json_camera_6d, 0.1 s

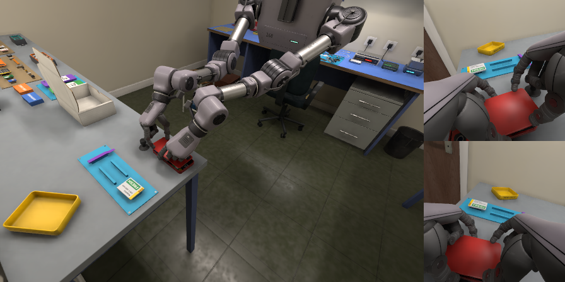R -188 -1 703, 18 86 47, -75 43 -50, 31, tips 11 16 124, 23 79 126, 5 45 63, -12 42 56, -28 39 51. L -147 43 691, -41 44 80, 60 -54 60, 47, tips 16 -3 124, 24 -86 125, 5 -45 63, -12 -43 56, -28 -40 51. Base. Camera 521, 8 -74 -67
{"right": {"position": [-0.188, -0.001, 0.703], "rotation": [0.634, 0.265, -0.727, -0.752, 0.430, -0.499], "gripper": 0.031, "thumb": [0.011, 0.016, 0.124], "index": [0.023, 0.079, 0.126], "middle": [0.005, 0.045, 0.063], "ring": [-0.012, 0.042, 0.056], "little": [-0.028, 0.039, 0.051]}, "left": {"position": [-0.147, 0.043, 0.691], "rotation": [-0.693, -0.720, 0.043, 0.595, -0.537, 0.598], "gripper": 0.047, "thumb": [0.016, -0.003, 0.124], "index": [0.024, -0.086, 0.125], "middle": [0.005, -0.045, 0.063], "ring": [-0.012, -0.043, 0.056], "little": [-0.028, -0.040, 0.051]}, "base": [0.000, 0.000, 0.000]}

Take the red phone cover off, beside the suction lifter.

{"right": {"position": [-0.211, -0.031, 0.708], "rotation": [0.634, 0.265, -0.727, -0.752, 0.431, -0.499], "gripper": 0.017, "thumb": [0.019, 0.057, 0.110], "index": [0.020, 0.037, 0.110], "middle": [0.005, 0.044, 0.064], "ring": [-0.012, 0.042, 0.056], "little": [-0.027, 0.039, 0.052]}, "left": {"position": [-0.138, 0.032, 0.668], "rotation": [-0.712, -0.700, 0.058, 0.579, -0.538, 0.612], "gripper": 0.051, "thumb": [0.017, 0.001, 0.124], "index": [0.025, -0.090, 0.125], "middle": [0.005, -0.045, 0.064], "ring": [-0.012, -0.043, 0.056], "little": [-0.028, -0.040, 0.051]}, "base": [0.000, 0.000, 0.000]}
